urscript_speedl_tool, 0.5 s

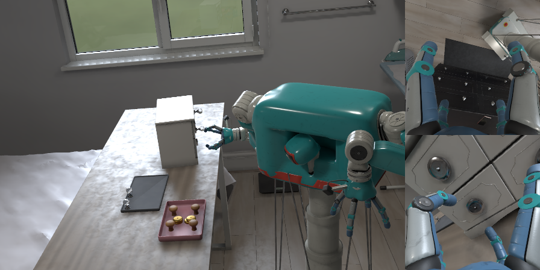R -85 973 2120, -100 0 -8, -1 100 9, 65, tips 0 -40 119, 92 0 112, 0 39 118, -91 0 113. L 340 792 1120, 2 100 -1, -82 2 58, 126, tips 0 73 123, 73 0 123, 0 -73 123, -73 0 123. Base. Camera 1065, -4 41 91, 99 11 0

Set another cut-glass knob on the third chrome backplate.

speedl(in_tool([0.000, 0.000, 0.000, 0.00, 0.00, 0.00]), a=5) # right
rq_move(0) # right
set_thumb([0.000, -0.040, 0.000]) # right
set_index([-0.023, 0.000, 0.012]) # right
set_middle([0.000, 0.039, 0.000]) # right
set_ring([0.021, 0.000, 0.011]) # right
speedl(in_tool([0.000, 0.000, 0.000, 0.00, 0.00, 0.00]), a=5) # left
rq_move(0) # left
set_thumb([0.000, 0.000, 0.000]) # left
set_index([0.000, 0.000, 0.000]) # left
set_middle([0.000, 0.000, 0.000]) # left
set_ring([0.000, 0.000, 0.000]) # left
set_base([0.000, 0.000, 0.000])
